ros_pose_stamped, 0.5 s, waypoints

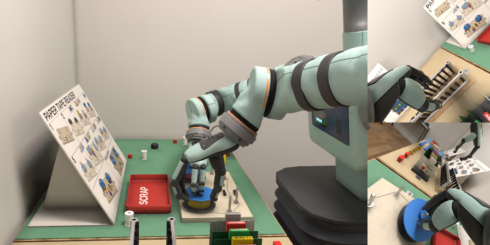R 411 -15 63, -2 1 -100, 25 97 1, 19, tips 13 22 105, 19 54 106, 3 53 105. L 450 251 174, 0 0 -100, -100 0 0, 35, tips 12 -15 105, 18 -63 105, 4 -63 105. Base. Camera 530 802 438, -9 -97 -25, -100 8 3
right_pose: {position: {x: 0.4106, y: -0.0152, z: 0.0629}, orientation: {x: -0.125, y: -0.992, z: -0.005, w: 0.009}}
right_gripper: {position: 0.0190}
right_thumb: {thumb_x: 0.0128, thumb_y: 0.0223, thumb_z: 0.1048}
right_index: {index_x: 0.0185, index_y: 0.0544, index_z: 0.1059}
right_middle: {middle_x: 0.0030, middle_y: 0.0533, middle_z: 0.1050}
left_pose: {position: {x: 0.4495, y: 0.2509, z: 0.1742}, orientation: {x: 0.707, y: -0.707, z: 0.001, w: 0.001}}
left_gripper: {position: 0.0352}
left_thumb: {thumb_x: 0.0122, thumb_y: -0.0155, thumb_z: 0.1051}
left_index: {index_x: 0.0177, index_y: -0.0631, index_z: 0.1054}
left_middle: {middle_x: 0.0035, middle_y: -0.0635, middle_z: 0.1053}
base: {forward: 0.0000, left: 0.0000, turn_left: 0.000}

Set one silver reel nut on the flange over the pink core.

right_pose: {position: {x: 0.4100, y: -0.0153, z: 0.0683}, orientation: {x: -0.127, y: -0.992, z: -0.005, w: 0.010}}
right_gripper: {position: 0.0266}
right_thumb: {thumb_x: 0.0127, thumb_y: 0.0179, thumb_z: 0.1042}
right_index: {index_x: 0.0181, index_y: 0.0604, index_z: 0.1054}
right_middle: {middle_x: 0.0030, middle_y: 0.0600, middle_z: 0.1050}
left_pose: {position: {x: 0.4495, y: 0.2508, z: 0.1742}, orientation: {x: 0.707, y: -0.707, z: 0.001, w: 0.001}}
left_gripper: {position: 0.0350}
left_thumb: {thumb_x: 0.0123, thumb_y: -0.0152, thumb_z: 0.1051}
left_index: {index_x: 0.0177, index_y: -0.0627, index_z: 0.1056}
left_middle: {middle_x: 0.0035, middle_y: -0.0637, middle_z: 0.1053}
base: {forward: 0.0002, left: 0.0000, turn_left: 0.000}
